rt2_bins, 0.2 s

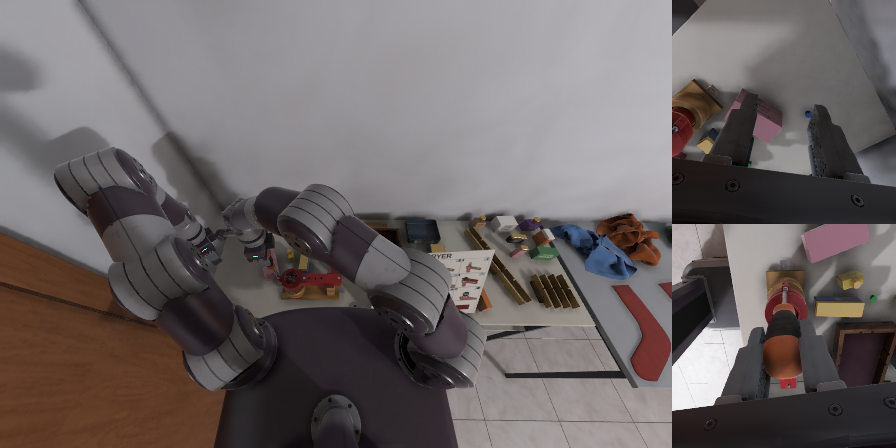R 324 222 1078, 0 0 -100, 99 14 0, 29. L 362 422 1017, -1 -1 -100, 74 68 -1, 46. Base. Head 0 56. Camera 13 3 1729, 56 0 -83, 0 -100 0

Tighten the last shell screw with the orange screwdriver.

0 127 127 128 127 128 217 207 128 128 128 128 128 128 130 128 128 128 128 128
